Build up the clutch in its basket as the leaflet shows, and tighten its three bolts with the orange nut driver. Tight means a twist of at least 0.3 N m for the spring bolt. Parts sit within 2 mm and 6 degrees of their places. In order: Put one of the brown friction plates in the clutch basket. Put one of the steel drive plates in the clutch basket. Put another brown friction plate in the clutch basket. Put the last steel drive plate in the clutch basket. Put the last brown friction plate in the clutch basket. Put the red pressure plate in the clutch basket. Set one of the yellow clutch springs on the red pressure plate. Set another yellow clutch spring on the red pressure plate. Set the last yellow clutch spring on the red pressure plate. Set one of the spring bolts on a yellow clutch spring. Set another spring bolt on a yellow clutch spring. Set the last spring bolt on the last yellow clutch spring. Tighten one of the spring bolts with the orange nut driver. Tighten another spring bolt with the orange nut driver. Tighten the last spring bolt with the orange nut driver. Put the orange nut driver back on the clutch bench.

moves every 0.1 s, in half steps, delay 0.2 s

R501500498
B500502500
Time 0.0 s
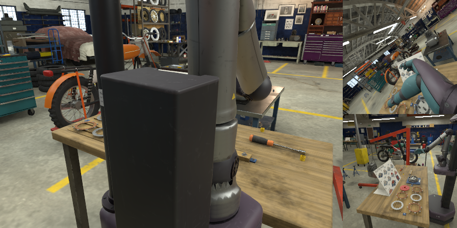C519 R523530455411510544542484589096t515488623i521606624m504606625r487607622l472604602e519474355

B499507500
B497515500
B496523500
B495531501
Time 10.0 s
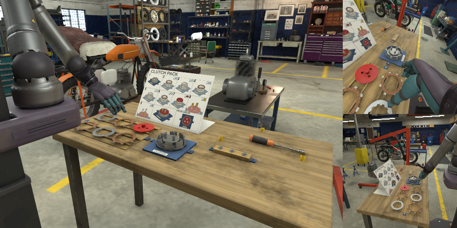C519 R438579500518594529584501446080t515488623i517606624m504560610r487565615l474579609e366455474

Rl500500483
Rr500500498
R500508500498502501500t500511501i500489501r500500498l500501497
R499520504493504504500e502516528
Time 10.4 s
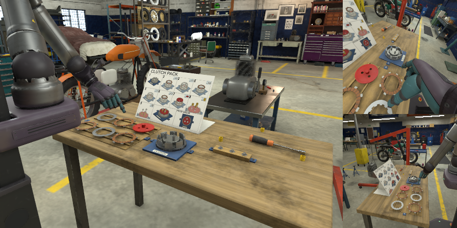C519 R438579500518594529584501446072t515488623i515605624m506543575r490540568l478538563e366455474

R500544513485508508500t500513500i500487499e517530557
R500574523477514516500t500510496i500487489e542546590
R500598529470518523500t500512490i500485483e572560611
R499612533465520527500t501512483i501489485e592572619
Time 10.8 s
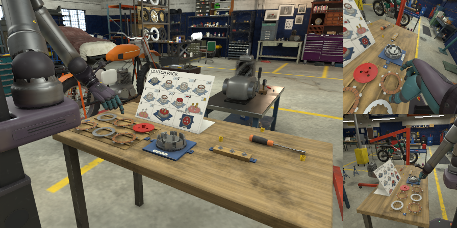C519 R438582501517595526583501444054t515500624i515593625m506543575r490540566l478539560e367457478

R498606529467520526500t501510486i501490493e592572604
R498586522475516522500t501511492i501490499
R498558514485512516500t501510498i501495500
Rt500505500i501495500
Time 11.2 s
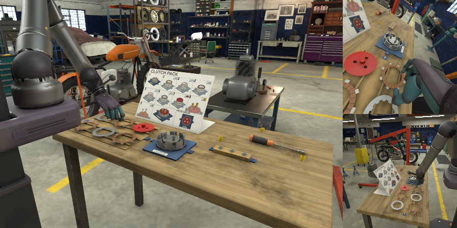C519 R437598505507599508577500436029t517515609i516575608m506543575r490540566l478539560e379468495

Rt500501500
hold
Rt500503500
Rt501504500
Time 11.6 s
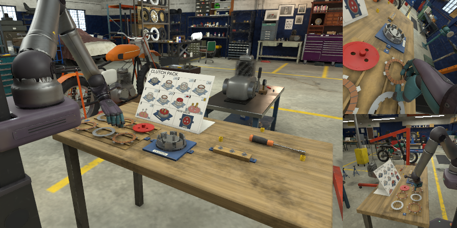C519 R437606507500600501573501432017t517523607i517568608m506543575r490540566l478539560e386473501

Rt500502499i500497499m500500499l501500499
R501502498i500498499l501500500
R501508498t500503498i500496498m500500498r500501498l501500499
R501520498498500499500t500501500i500502500m500500501r500501500l500500501
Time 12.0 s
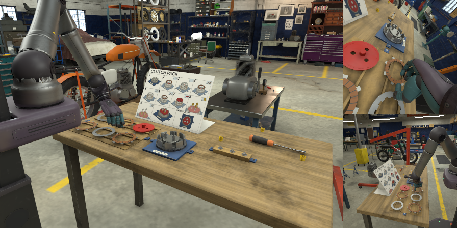C519 R437606507500600501573501432013t517526607i518566608m506543575r490540566l478539560e386473502

R501532498m500500501r500500501
R502540499
R502542499
R501536496
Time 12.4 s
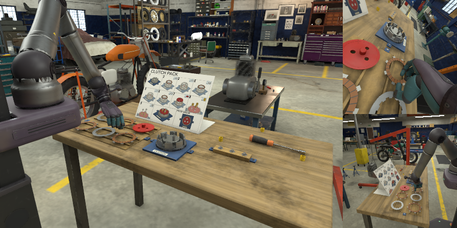C519 R437608507500600500573500432012t517527606i518566607m506543574r490540566l479539560e386476503

R501530496l500500499
R501524498
R501516498
R501510498
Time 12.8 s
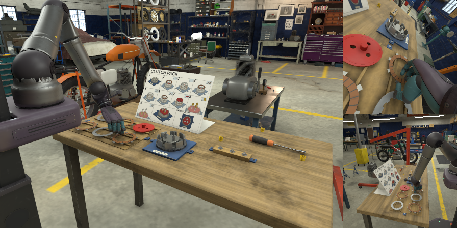C519 R437615507500600499573500432013t517527606i518567607m506543574r490540566l479539560e386482507

hold
hold
Rt500505500i500496500
R499500498501498498500
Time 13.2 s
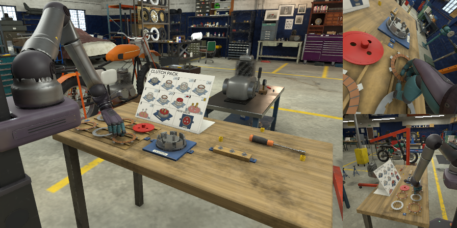C519 R437617507500600500573500432013t517527606i518567607m506543574r490540566l478539559e386484508

Ri500496500
Ri500496500
R501500496500500500500t500497500i500499500
Rt500500499i500498499m500500499r500500499
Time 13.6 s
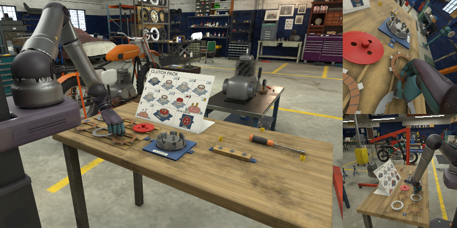C519 R437617507500600500574500432007t517531606i518563608m506543574r490540566l478539559e385484508

Rt501502499i501498499m500500497r500500497l501500498
Rt501504499i501497499
Ri501496499m500500497r500500497l501500497
Rt500504499i500495499m500500497r500500497
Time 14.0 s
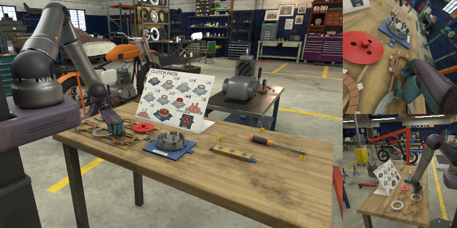C519 R437617507500600500574500432007t518531606i518562607m506543572r490540564l479539558e385484508

Rt500505499i500494498m500500497r500500497l500500498
Rm500500497r500500497l500500498
Rt500503499i501496498m500500497r500501498l500501498
hold
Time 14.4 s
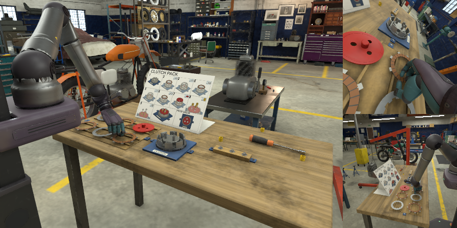C519 R437617507500600500574500432006t518531606i518562608m506543569r490540561l479539555e385484508

R501498498
R501494498
R501490498
R501482498
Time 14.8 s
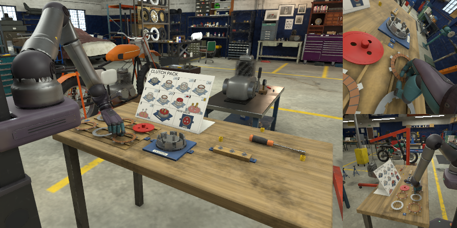C519 R437617507500600500574500432006t518531606i518562608m507543566r490541560l479540554e385484508

R501474496
R501466496t501505498i501495498m500501500r500501499
R501458498
R501454498t501506497i501493497m500501498r500501498l500501499
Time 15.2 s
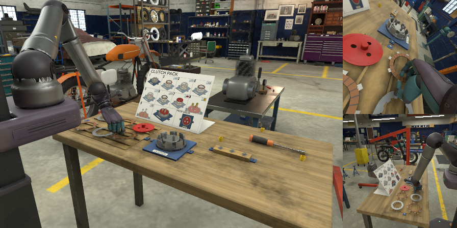C519 R437614507500600500574500432006t517531606i518562608m507543566r490541560l479540554e385482507

R499460498
R499468496
R499480498m500500498r499501498l500501498
hold
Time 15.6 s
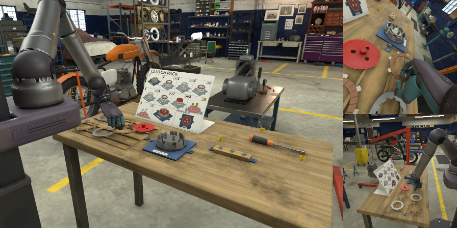C519 R437608507500600500574500432006t518532606i518561608m507545564r490542558l478541553e385476503

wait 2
R501498498
hold
R505498497
R518496495502506501500
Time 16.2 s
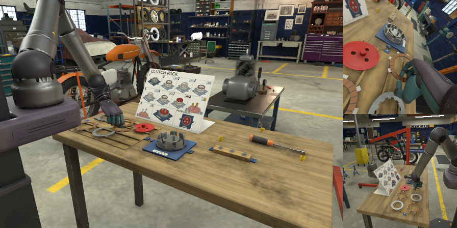C519 R437606507500600500574500432006t518532606i518561608m507545563r490542556l478542551e385474502

R538490492504512499500e531494501
R566480488510520495500e544488498
R589470482515526492500e548484493
R600460479523530486500e539480489
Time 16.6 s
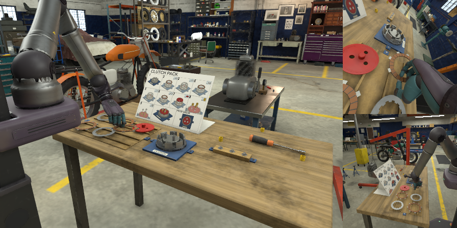C519 R440605507500600501571500430006t518532606i518561608m507545563r490542556l478542551e387474502

R602454478528532481500
R600450479527532479500
R602452480522532482500
R608456482514532489500
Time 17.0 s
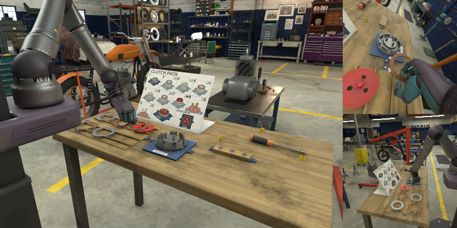C519 R456599504509599512559505419006t518532606i518561608m507545563r490542556l478542551e394471500

R614462482504532499500
R620476481495534511500
R622492484490534518500
R620520483493534517500
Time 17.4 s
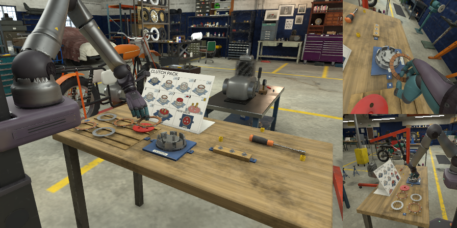C519 R473592502517597517544508411006t518532606i518561608m507545563r490542556l478542551e401469499

R609546484496532513500e623566513
R587560486500526506500
R562558487501518502500
R536538492
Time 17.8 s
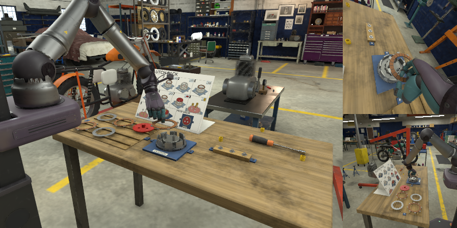C519 R492596499511599510526507404006t518532606i518561608m507545563r490542556l478542551e420474499

R516520494
R507506498501502498500
hold
hold
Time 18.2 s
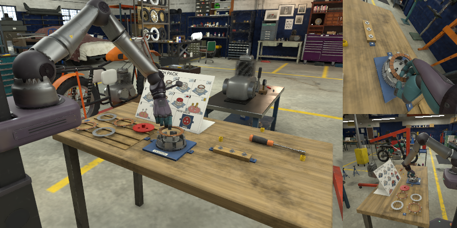C519 R498602498511599510520508402006t518532606i518561608m507545563r490542556l478542551e429482501

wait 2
R499502498
R499506498
R499508496
R499510496501500502500
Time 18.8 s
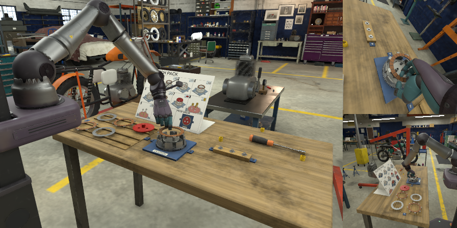C519 R498602498511599510520508402006t518532606i518561608m507545563r490542556l478542551e429482501

R499510496
R499512498
R499512498
R499512498
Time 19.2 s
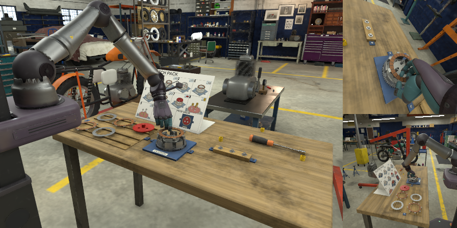C519 R498604498511599510520508402006t518532606i518561608m507545563r490542556l478542551e430483501

R499512498
R499512498
R499512498
R501512498
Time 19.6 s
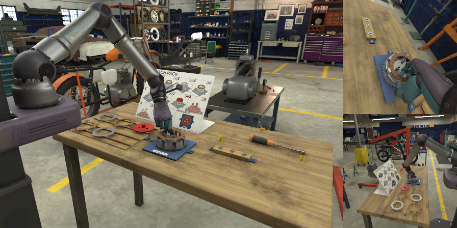C519 R498606498510599510520508402006t518532606i518561608m507545563r490542556l478542551e431485502

R501512498
R501510498
hold
R499502498
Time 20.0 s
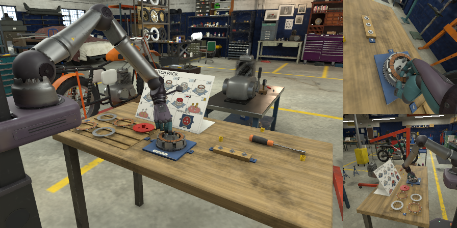C519 R498608498510599510520508402006t518532606i518561608m507545563r490542556l478542551e431486503

hold
hold
hold
hold
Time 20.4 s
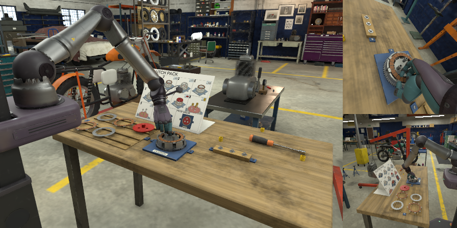C519 R498609498510599511520508402006t518531607i518561608m507545563r490542556l478542551e431487503

hold
R499498498
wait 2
Rt500503499i500496499
Rt499500500i500499500
Rt500498500i500502500
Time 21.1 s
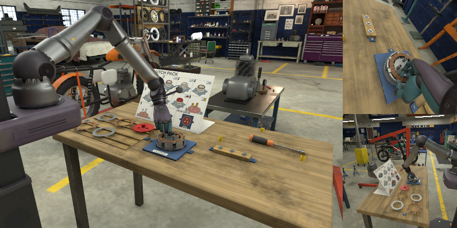C519 R497609498510599511520508402006t518531607i518561608m507545563r490542556l478542551e431487503

Rt500495501i500505500
Rt500492499i499510499m500499503r500499502l500499501
Ri499508499m500499506r501497503l501498505
Rm500500506r500498506l500499503
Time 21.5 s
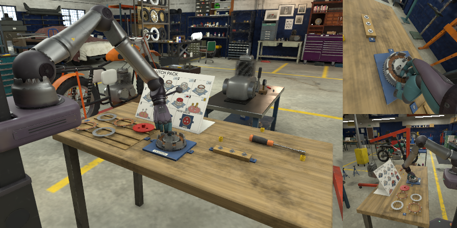C519 R497609498510599510520508402012t517528607i518565608m507544563r490542556l478542551e431487503

Ri500501500m500500506r500499504l501498503
Rm500500505r500500503l501498503
R499496498m500500504r500500502
R499490496r500500502l500500502
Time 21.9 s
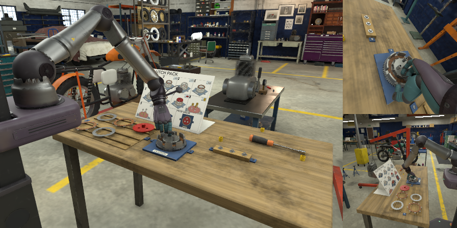C519 R497609498510599510520508402020t517523606i517571607m507544571r490540562l478539555e431487503

R499480496m500501503r500500502l500500502
R499466496r500500502
R501452496m499501502r500500502
R501442498l500501501
